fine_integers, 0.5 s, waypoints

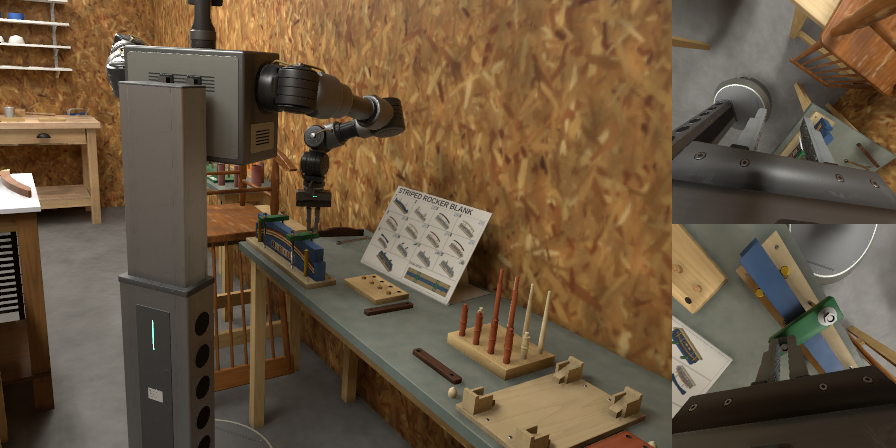R 402 -164 154, 0 0 -100, -48 88 0, 12. L 447 316 307, 0 0 -100, 95 -32 0, 48. Base. Camera -1223 -903 667, 89 36 -27, 39 -92 5
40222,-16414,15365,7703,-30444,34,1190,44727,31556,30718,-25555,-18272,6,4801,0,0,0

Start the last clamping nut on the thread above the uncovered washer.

40211,-16346,15551,5785,-30855,38,2190,45056,30148,30094,-24898,-19150,19,2001,1,-1,-1
